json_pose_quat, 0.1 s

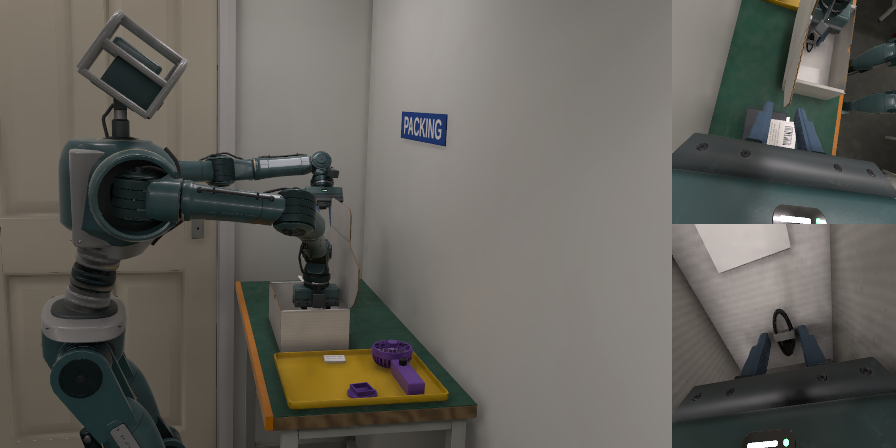R 483 -36 25, 0 0 -100, 99 -14 0, 40. L 597 247 239, -9 -56 -82, -99 14 1, 30. Base. Camera -26 -1606 594, 33 93 -17, 94 -33 3
{"right": {"position": [0.483, -0.036, 0.025], "rotation": [0.001, -0.754, -0.657, 0.000], "gripper": 0.040}, "left": {"position": [0.597, 0.247, 0.239], "rotation": [0.228, 0.628, -0.719, 0.192], "gripper": 0.030}, "base": [0.000, 0.000, 0.000]}

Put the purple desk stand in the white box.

{"right": {"position": [0.481, -0.035, 0.062], "rotation": [0.001, -0.751, -0.660, 0.000]}, "left": {"position": [0.597, 0.246, 0.239]}}
